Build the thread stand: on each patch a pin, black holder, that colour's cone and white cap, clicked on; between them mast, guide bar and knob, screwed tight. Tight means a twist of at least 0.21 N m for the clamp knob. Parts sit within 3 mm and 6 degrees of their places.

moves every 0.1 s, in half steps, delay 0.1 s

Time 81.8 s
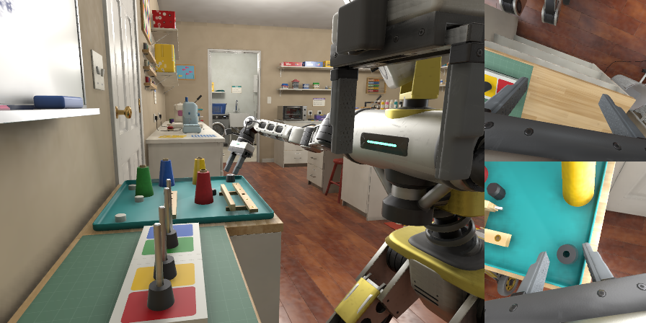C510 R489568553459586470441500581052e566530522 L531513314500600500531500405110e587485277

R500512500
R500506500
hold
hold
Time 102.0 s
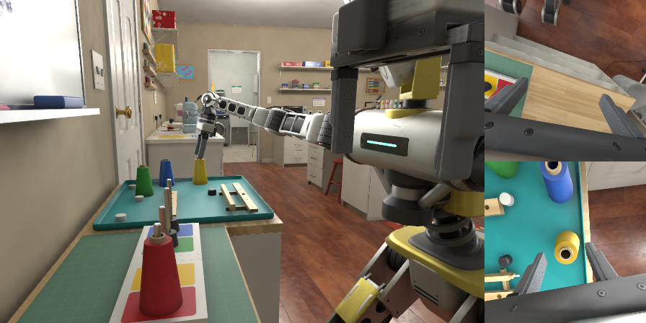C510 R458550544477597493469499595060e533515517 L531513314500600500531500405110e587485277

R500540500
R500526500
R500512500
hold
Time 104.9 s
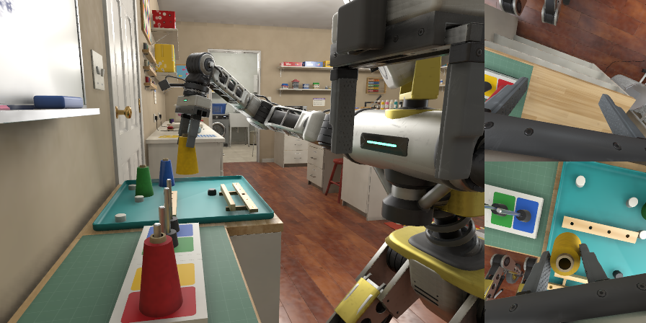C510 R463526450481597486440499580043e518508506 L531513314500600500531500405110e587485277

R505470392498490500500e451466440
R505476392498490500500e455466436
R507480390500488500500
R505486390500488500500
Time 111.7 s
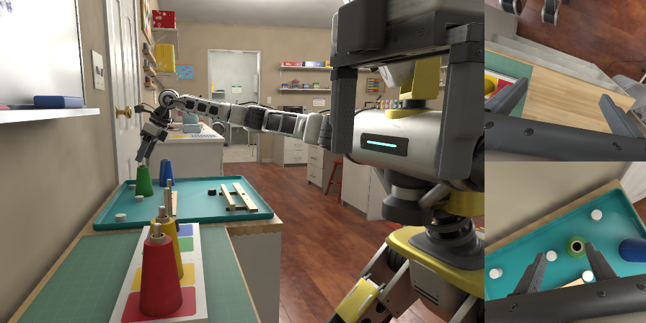C510 R417545501455589503507500600059e513511503 L531513314500600500531500405110e587485277

R491510518
hold
hold
hold
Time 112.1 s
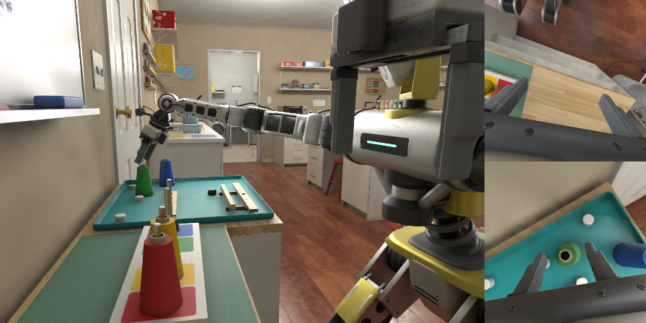C510 R416547504453588505510500599059e512512502 L531513314500600500531500405110e587485277

hold
hold
R500500498
R498500498
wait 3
R502524498
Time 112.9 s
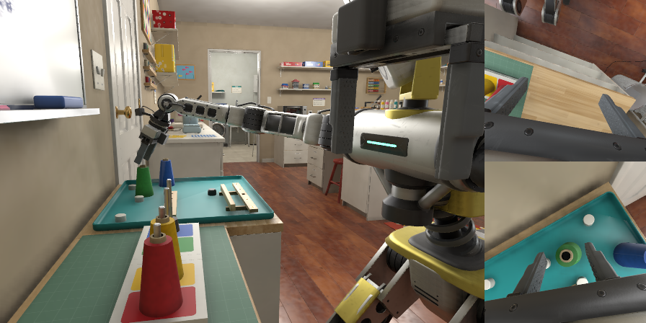C510 R415547504453588505510500599059e512512502 L531513314500600500531500405110e587485277

R502548496
R500552498
R500542500
R500526500
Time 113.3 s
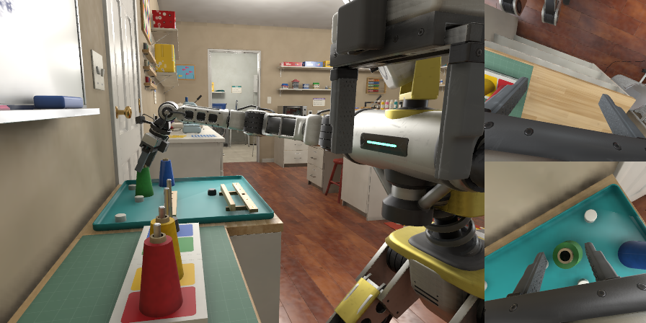C510 R416554504453588505510500599059e513515503 L531513314500600500531500405110e587485277

R500512500
R500504500
hold
R500500500500500500477
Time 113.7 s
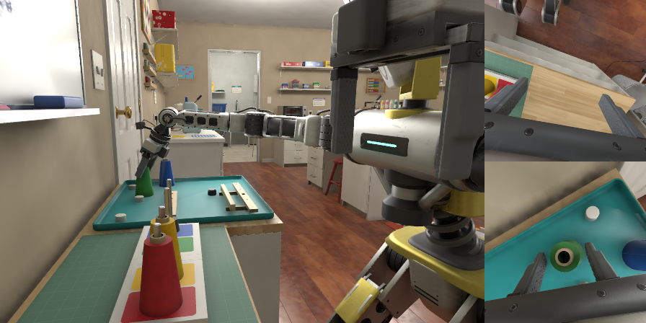C510 R416558504453588505510500599059e513516504 L531513314500600500531500405110e587485277

hold
hold
hold
R502498498
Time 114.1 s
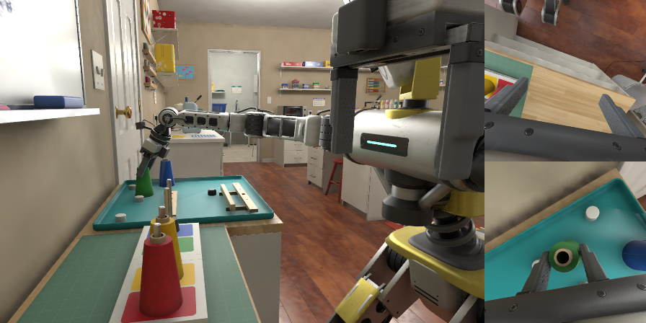C510 R416558504453588505510500599044e513516504 L531513314500600500531500405110e587485277

R507478484
R516458467
R525450441
R534452422
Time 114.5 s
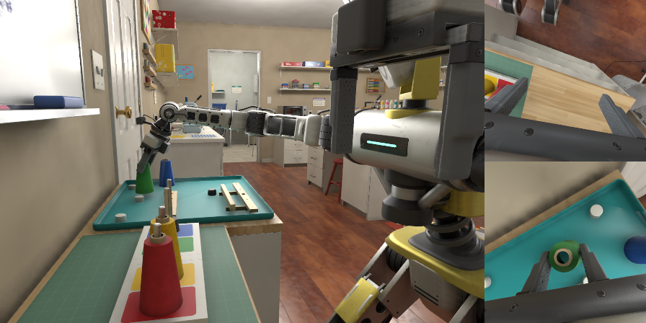C510 R418552499453588505510500599044e514515505 L531513314500600500531500405110e587485277

R536456412
R538460412
R538460412e498480496
R538460410
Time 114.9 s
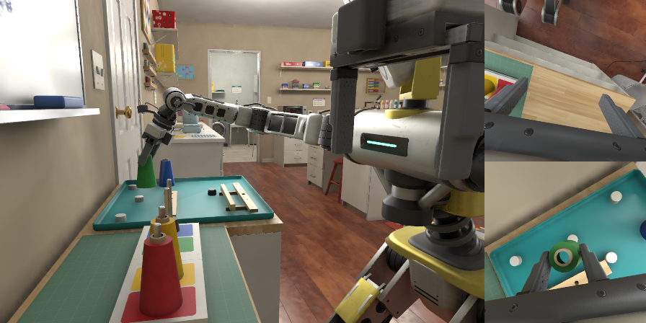C510 R426543480453588505510500599044e516513506 L531513314500600500531500405110e587485277

R538460410
R538460410
R538458412
R538460412
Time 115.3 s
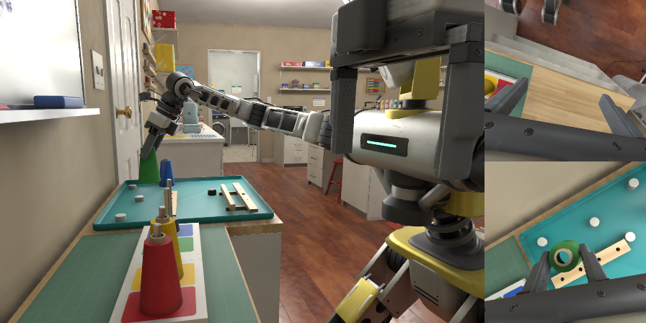C510 R435534460453588505510500599044e513509503 L531513314500600500531500405110e587485277

R538460412
R538460410
R538460410
R536462412e472464449
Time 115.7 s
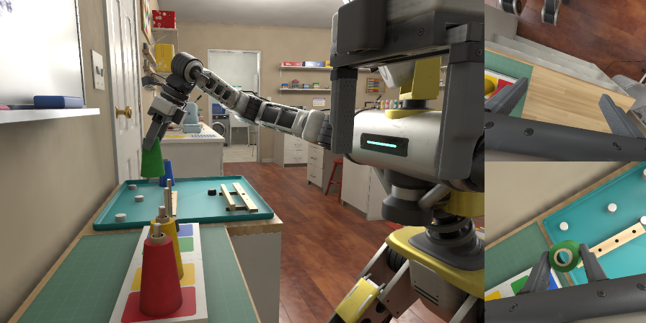C510 R443526441453588505510500599044e507504495 L531513314500600500531500405110e587485277

R538466410
R541472408
R541482406
R541492404
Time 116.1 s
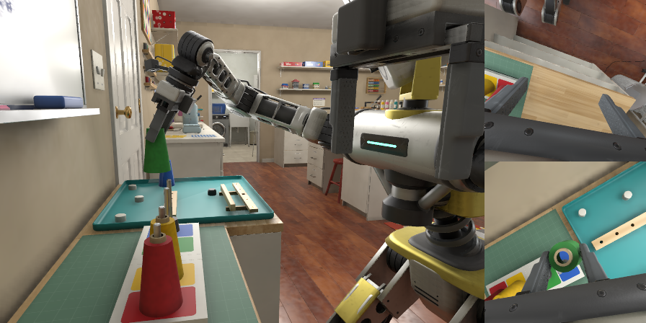C510 R452519421453588505510500599044e501497483 L531513314500600500531500405110e587485277

R541502406e487462433
R538508410e493462436
R532512427
R522514451
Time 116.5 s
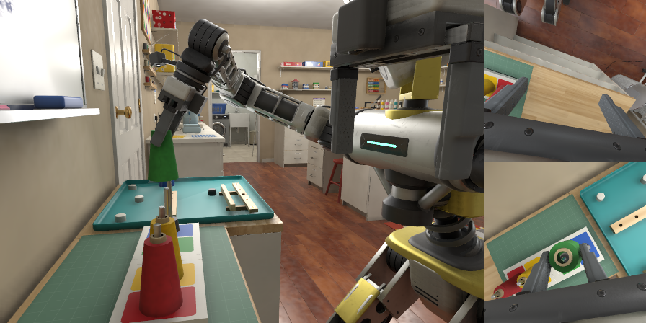C510 R460520401453588505510500599044e498490469 L531513314500600500531500405110e587485277

R511510477
hold
hold
hold
hold
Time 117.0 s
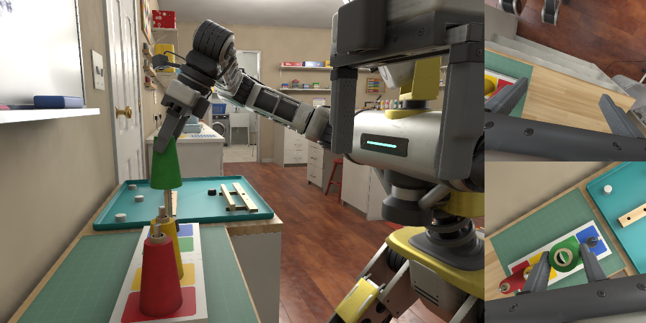C510 R462521396453588505510500599044e496489463 L531513314500600500531500405110e587485277

R498502500
R498508500
R500528500
R500548500
R500568500
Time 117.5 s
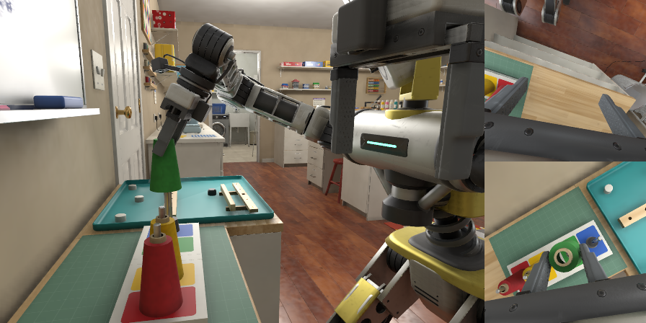C510 R462524396453588505510500599044e496491464 L531513314500600500531500405110e587485277

R500582500
R500588500
R502584500
R502572500
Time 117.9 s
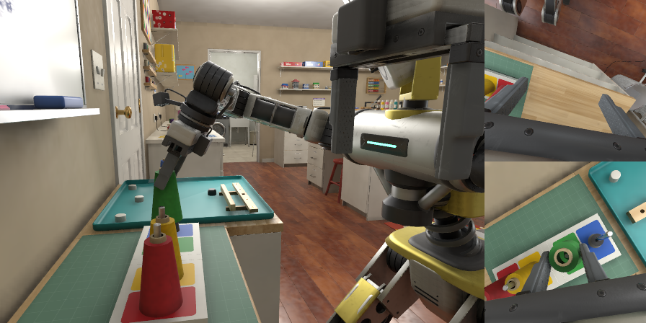C510 R462541396453588505510500599044e494499465 L531513314500600500531500405110e587485277

R500556500
R500532500
hold
hold
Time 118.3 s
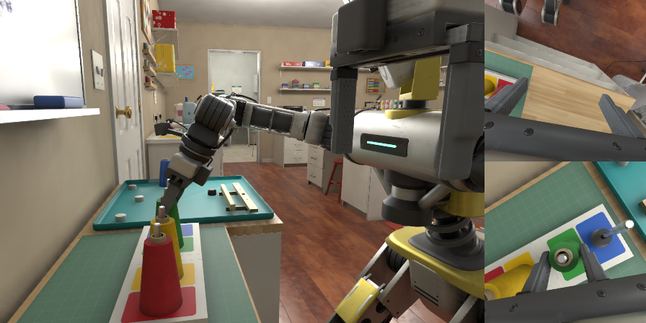C510 R462553396453588505510500599044e492504466 L531513314500600500531500405110e587485277

hold
R500502500500500500516
hold
hold
hold
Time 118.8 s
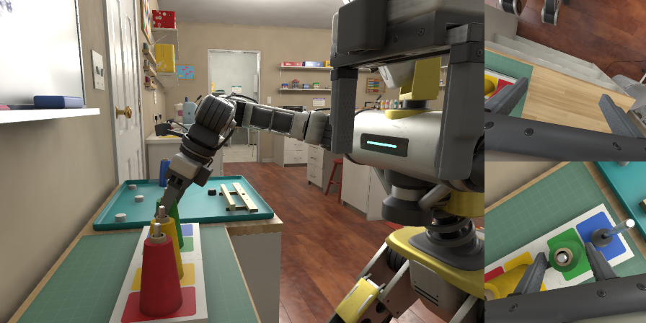C510 R462554396453588505510500599060e492504466 L531513314500600500531500405110e587485277

R500482500e502486498
R500450500e506470498
R497424512
R492412534500502500500
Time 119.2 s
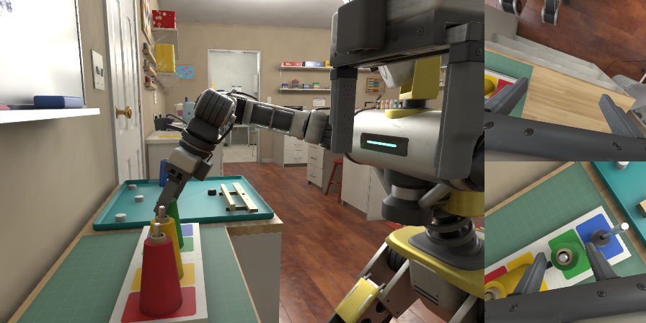C510 R462549396453588505510500599060e493501466 L531513314500600500530500405110e587485277

R483426563500504500500
R478458589500506500500
R473484605500508500500
R473496609502508500500
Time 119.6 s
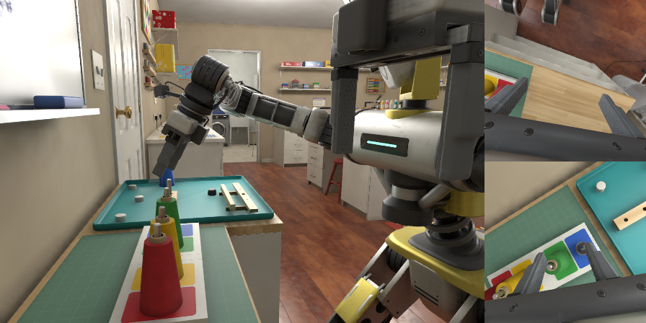C510 R459534409453588506513500599060e497497476 L531513314500600500531500405110e587485277

R473500609502506500500
R473504609500506500500e544518574
R473508609500508500500
R473510609500508500500
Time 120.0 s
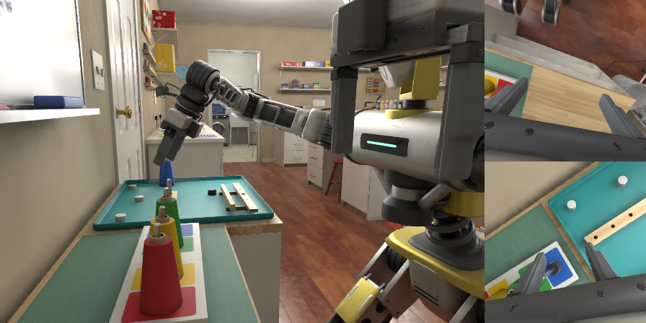C510 R453534433454588508518500598060e506501493 L531513314500600500531500405110e587485277

R473512609500508500500
R473512611500508500500
R473512609502506500500
R473512609502506500500
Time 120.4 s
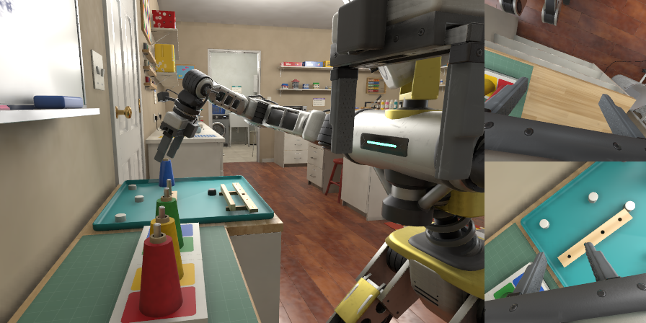C510 R447536457454588511524500597060e516507505 L531513314500600500531500405110e587485277

R473512609500508500500
R473510609500508500500
R473510607500508500500
R473512607500508500500
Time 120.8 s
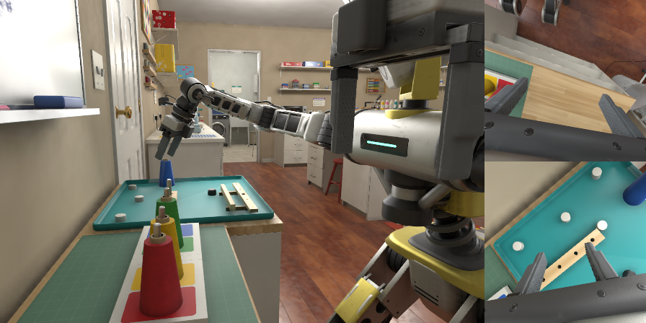C510 R441539480455588513528500596060e523512511 L531513314500600500531500405110e587485277

R473512609502506500500
R475510609502506502500
R475510609500508502500e504494500
R473512609500508500500
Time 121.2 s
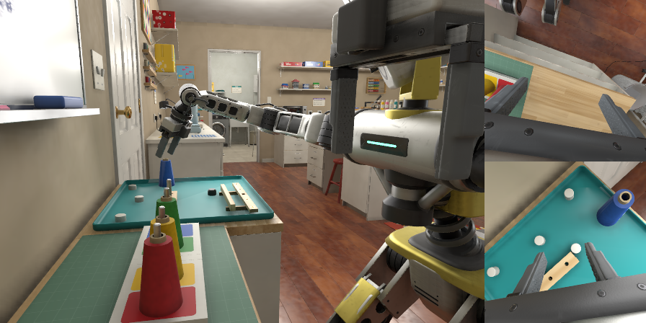C510 R435541504456588516533500594060e526513513 L531513314500600500531500405110e587485277

R471508607502508500500
R473512607502506500500
R476512591500506502500
R483518567
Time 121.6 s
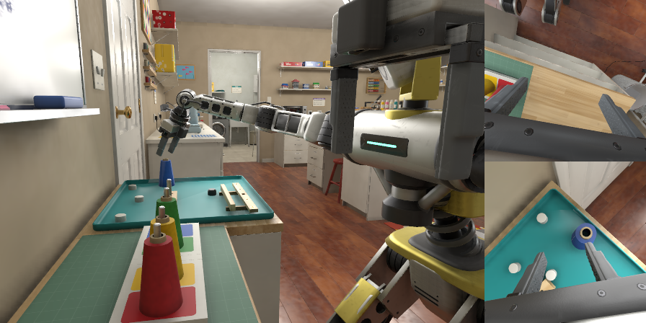C510 R429544528457589518538500592060e523512511 L531513314500600500531500405110e587485277

R488516537502502502500
R495508516502502500500
hold
hold
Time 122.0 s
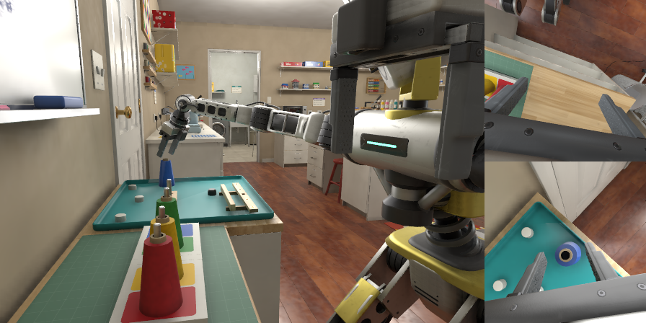C510 R427547538457588519540500592060e519511508 L531513314500600500531500405110e587485277

hold
R498526496
R498548494
R498552498
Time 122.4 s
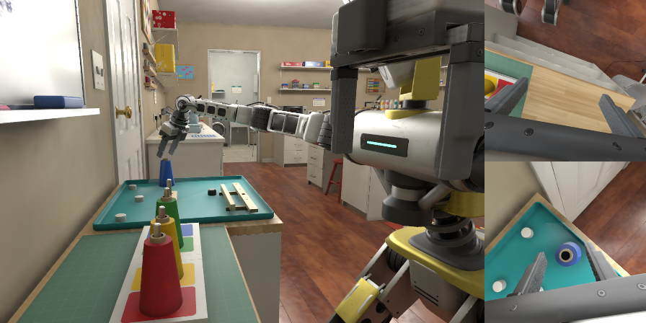C510 R427549538457588519541500591060e519512508 L531513314500600500531500405110e587485277

R500542500
R500528500
R500514500
hold
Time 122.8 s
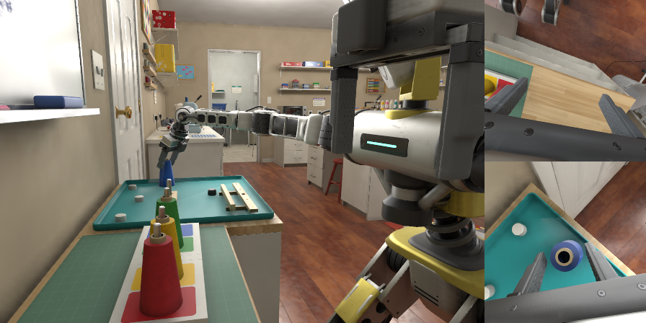C510 R427558537457588519541499591060e520515509 L531513314500600500531500405110e587485277

hold
R500500500500500500477
hold
hold
